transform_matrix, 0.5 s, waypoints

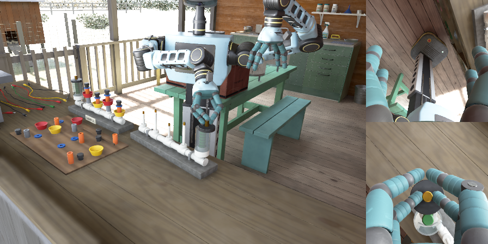R 591 186 1112, 58 29 -76, 44 -90 0, 1, tips 18 -11 129, 19 6 128, -19 14 130, -19 -13 130. L 349 341 1254, 0 0 -100, 64 -77 0, 112, tips 19 66 131, 19 -66 131, -19 -66 131, -19 66 131. Base. Camera 1413 355 1465, -88 -27 -40, -31 95 3
right matrix: 0.682 0.442 0.583 0.591 0.336 -0.897 0.287 0.186 0.650 0.000 -0.760 1.112; gripper: 0.001; thumb: 0.018 -0.011 0.129; index: 0.019 0.006 0.128; middle: -0.019 0.014 0.130; ring: -0.019 -0.013 0.130
left matrix: 0.767 0.642 0.001 0.349 0.642 -0.767 -0.001 0.341 0.000 0.002 -1.000 1.254; gripper: 0.112; thumb: 0.019 0.066 0.131; index: 0.019 -0.066 0.131; middle: -0.019 -0.066 0.131; ring: -0.019 0.066 0.131
base: 0.000 0.000 0.000

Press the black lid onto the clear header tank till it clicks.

right matrix: 0.682 0.443 0.583 0.591 0.337 -0.897 0.287 0.186 0.650 0.001 -0.760 1.112; gripper: 0.000; thumb: 0.018 -0.010 0.129; middle: -0.019 0.007 0.128; ring: -0.019 -0.006 0.128
left matrix: 0.774 0.633 -0.001 0.349 0.633 -0.774 -0.001 0.341 -0.002 0.000 -1.000 1.254
